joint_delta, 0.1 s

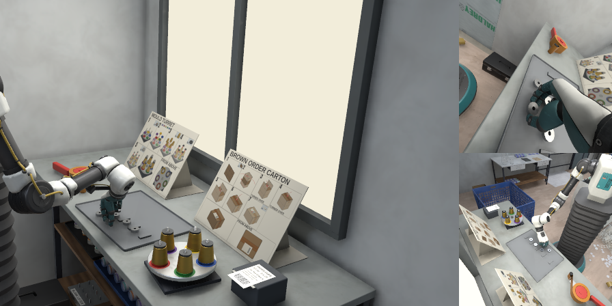R joints 7 18 90 49 -78 -61, 428 -248 20, 0 0 -100, 50 87 0, 26, tips 15 26 125, 23 67 125, 6 65 126, -10 40 66, -21 39 60. Torso joints 438. Base. Camera -765 -1371 827, 83 45 -31, 50 -87 7

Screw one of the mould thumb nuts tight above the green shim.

R500500500500500500499t500499500i500496500m500500499r500500500l500500500 B500500500
